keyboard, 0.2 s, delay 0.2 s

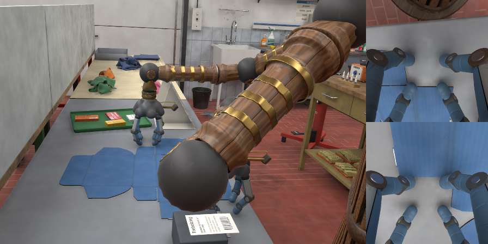R -121 540 1328, -1 100 0, -66 -1 -75, 63, tips 0 -40 179, 41 1 179, 0 43 179, -42 1 179. L 152 540 860, 1 100 0, 75 0 -66, 62, tips 0 42 179, 42 1 179, 1 -40 178, -39 1 178. Base. Camera 558, 2 33 95, 100 -6 0

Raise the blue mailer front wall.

R> d15 w13 e4 z3 L> a18 s2 e4 z4 middle 0 -1 1 ring -1 0 0
